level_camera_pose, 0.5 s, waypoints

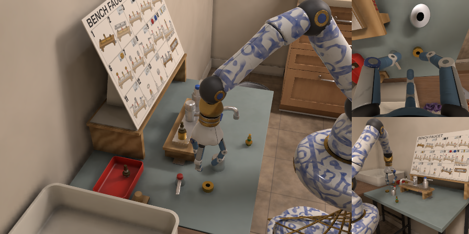R 70 779 781, -7 100 -7, 56 -1 -83, 44, tips 0 -31 147, 26 15 147, -26 15 146. Base. Camera 871, -1 61 79, 100 2 0
R517695445493600493556499417044t500500500i500500500m500500500 B500500500

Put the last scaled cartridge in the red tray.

R504674473478596484506485401044i499500500
